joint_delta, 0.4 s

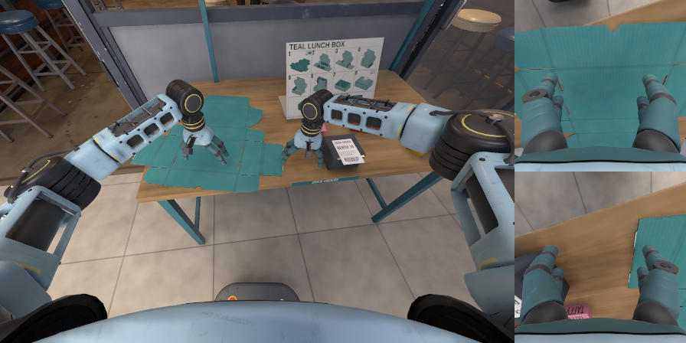R joints 89 28 -107 73 94 -73 -38, 557 -161 833, 0 -1 -100, 14 99 -1, 112, tips 19 -66 131, 19 66 131, -19 66 131, -19 -66 131. L joints 65 33 -64 82 67 -97 -55, 542 176 869, 2 0 -100, 15 99 0, 112, tips 19 66 131, 19 -66 131, -19 -66 131, -19 66 131. Torso joints 665. Base. Head 0 54. Camera 128 0 1355, 58 0 -81, 0 -100 0

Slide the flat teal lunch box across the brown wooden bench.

R501501500502500500501500r500500500 L546285468189450580425500
